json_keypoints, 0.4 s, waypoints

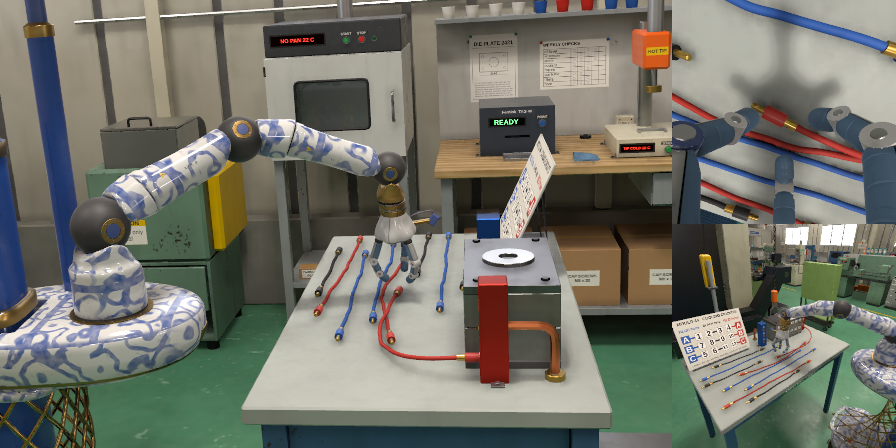R 625 302 899, 5 15 -99, -33 -93 -16, 48, tips 0 -32 147, 27 16 147, -28 16 147. Base. Camera 603 -1600 1525, -6 96 -26, 100 4 -6
{"arm": {"points": [618.8, 284.3, 1017.3, 636.6, 334.0, 904.3, 614.0, 270.8, 893.4], "thumb": [0.0, -32.2, 146.6], "index": [27.3, 15.9, 146.8], "middle": [-27.8, 16.3, 147.0]}, "base": [0.0, 0.0, 0.000]}

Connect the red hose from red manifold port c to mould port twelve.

{"arm": {"points": [615.0, 273.4, 1011.1, 633.7, 331.2, 902.9, 614.6, 273.1, 887.0], "thumb": [0.0, -29.2, 146.1], "index": [23.3, 13.3, 145.3], "middle": [-23.7, 13.8, 145.5]}, "base": [0.1, 0.0, 0.000]}
